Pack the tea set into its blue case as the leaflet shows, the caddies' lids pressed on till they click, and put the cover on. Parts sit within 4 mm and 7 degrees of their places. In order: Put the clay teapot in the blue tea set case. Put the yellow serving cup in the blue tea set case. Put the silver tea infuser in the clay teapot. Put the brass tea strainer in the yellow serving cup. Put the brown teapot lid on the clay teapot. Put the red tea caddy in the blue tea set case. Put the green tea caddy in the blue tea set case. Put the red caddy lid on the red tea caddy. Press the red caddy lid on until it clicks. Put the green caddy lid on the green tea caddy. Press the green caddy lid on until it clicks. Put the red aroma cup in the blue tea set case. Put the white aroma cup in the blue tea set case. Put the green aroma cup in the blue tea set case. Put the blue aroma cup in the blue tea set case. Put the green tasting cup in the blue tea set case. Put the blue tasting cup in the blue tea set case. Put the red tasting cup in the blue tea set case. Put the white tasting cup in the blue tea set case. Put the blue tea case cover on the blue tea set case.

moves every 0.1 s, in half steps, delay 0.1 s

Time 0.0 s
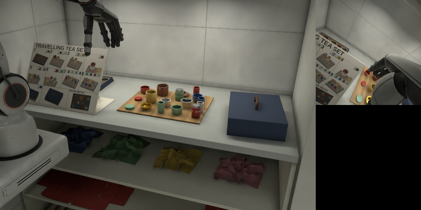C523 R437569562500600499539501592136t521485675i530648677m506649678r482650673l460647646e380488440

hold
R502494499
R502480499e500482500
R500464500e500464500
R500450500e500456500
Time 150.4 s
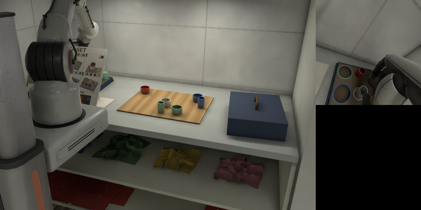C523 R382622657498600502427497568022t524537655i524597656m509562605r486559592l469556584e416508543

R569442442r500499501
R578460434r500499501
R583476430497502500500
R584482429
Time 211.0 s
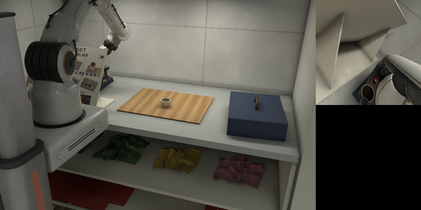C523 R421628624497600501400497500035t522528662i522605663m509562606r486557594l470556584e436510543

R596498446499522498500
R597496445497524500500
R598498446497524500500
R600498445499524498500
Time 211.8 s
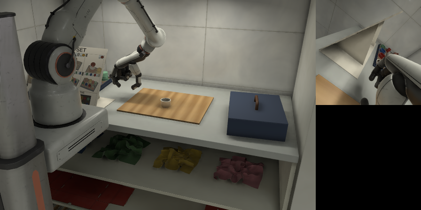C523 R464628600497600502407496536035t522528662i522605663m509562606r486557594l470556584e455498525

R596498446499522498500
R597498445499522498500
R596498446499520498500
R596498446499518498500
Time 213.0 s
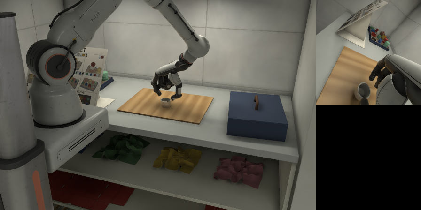C523 R507630577497600502421497562035t522528662i522605663m509562606r486557594l470556584e473501511

hold
hold
hold
R496498501
hold
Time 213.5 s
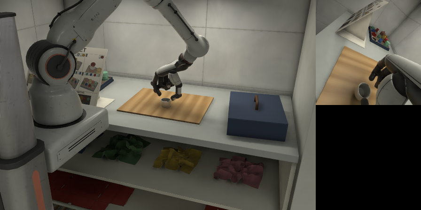C523 R506630577498600502421497561035t522528662i522605663m509562606r486557594l470556584e473501511

hold
hold
R499506498
R499514498
R499522498
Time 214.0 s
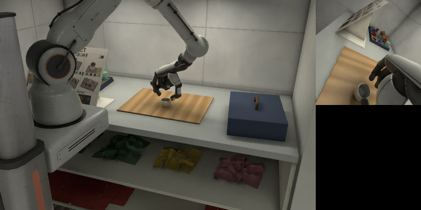C523 R506631577498600502421497561035t522528662i522605663m509562606r486557594l470556584e474502512

R499524498t501503495i501497495
R499520498t502506492i502495493
R499512498i501495495
R499506498i501495498
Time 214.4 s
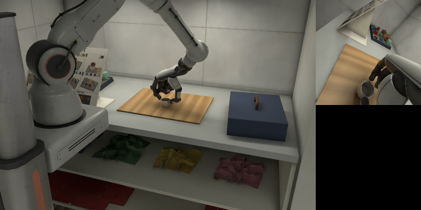C523 R506636577498600502421497561028t523532656i523601657m509562606r486557594l470556584e475504513

Ri501495500
Rt499498504i500499500
Rt499501503i500498499m500500497r500500497l500500498
R499496498t499502502m500499495r500500496l501500496
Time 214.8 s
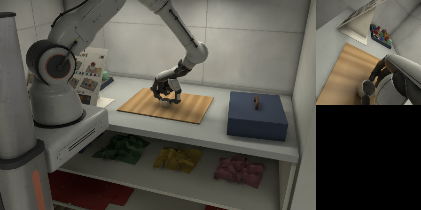C523 R506636577498600502421497561027t523532657i524598656m509562605r486557593l470556584e475504513

R499482498t501504497i501497499r500500496
R494470502500498500500t501504497m500500495r500500496l501501496
R470470514500494500500m500500495r500500496l501501497
R445480531500490500500t501505497i500495499m500500496r500501496l500501497
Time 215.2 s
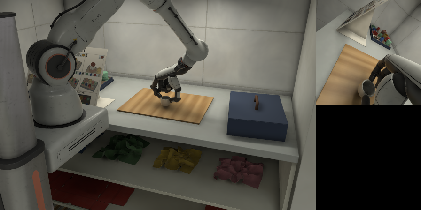C523 R505632577498600502420497561025t523533656i524598656m509562599r486557588l470557579e473501512

R424488543500484500500m500500496r500501496l500501497
R413494549500480500500t501504498m500501496r500501496l500501497
R408496552500476500500
R406496553501474502500m500501498r499502498l500501498
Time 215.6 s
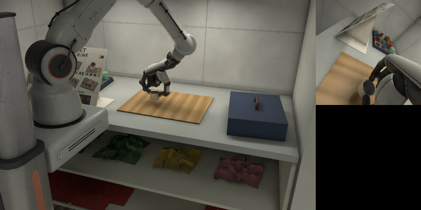C523 R486630589498600501412498548025t524534654i524597656m509562593r486558583l470558575e465500519

R406496553501472502500
R406496553500470503500
R406496553500468503500
R408496552501468502500
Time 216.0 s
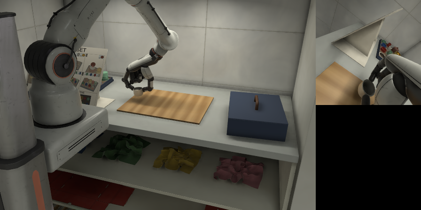C523 R468630599497600500404497529025t524534654i524597656m509563592r485560582l469559574e457503528

R408496552501468502500
R409496550500470500500
R407496554501470502500
R409496553501470502500
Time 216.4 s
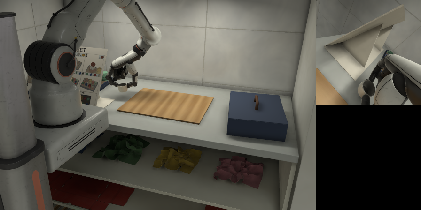C523 R448629611498600499400498505025t524534654i524597656m509563592r485560582l469559574e447508538

R408496552501470502500
R409496550501474502500
R412496551501476502500
R413496549501478502500
